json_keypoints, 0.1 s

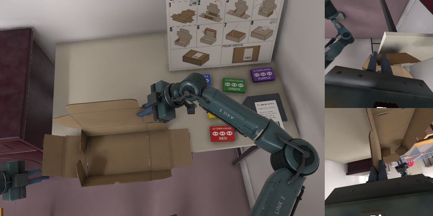R 518 -159 955, 15 70 -70, -98 20 -1, 2. L 447 199 847, 11 -60 -79, 95 -18 27, 13. Base. Camera 210 -143 1709, 37 -10 -92, -30 -96 -1
{"right": {"points": [500.3, -243.7, 1038.8, 528.8, -161.7, 955.3, 506.7, -157.3, 955.1]}, "left": {"points": [433.5, 271.0, 941.5, 462.1, 195.7, 851.1, 431.0, 201.7, 842.2]}, "base": [0.0, 0.0, 0.000]}

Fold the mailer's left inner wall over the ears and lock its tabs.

{"right": {"points": [500.9, -243.3, 1033.9, 527.3, -160.7, 950.4, 507.2, -156.8, 950.4]}, "left": {"points": [419.7, 247.1, 955.6, 463.4, 171.3, 868.8, 409.8, 177.6, 854.3]}}
